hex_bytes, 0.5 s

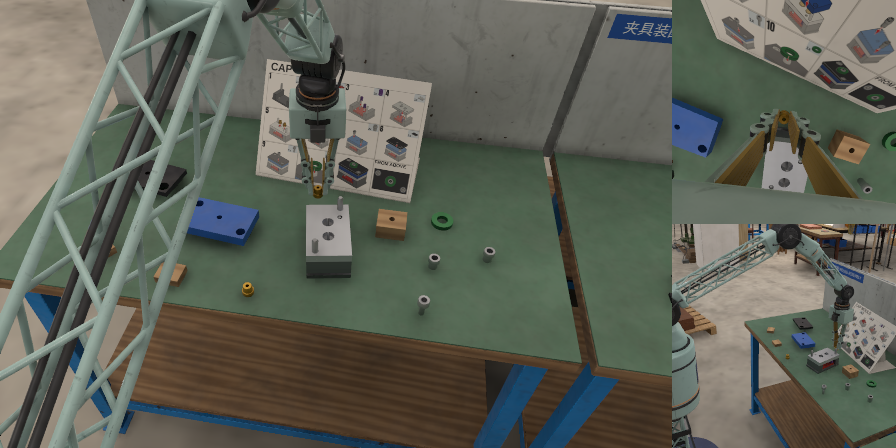R -24 850 969, 0 100 1, 100 0 3, 20. Base. Camera 943, 2 71 70, 100 -2 0

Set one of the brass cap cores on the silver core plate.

36D8A75B9800800800EB8800800800
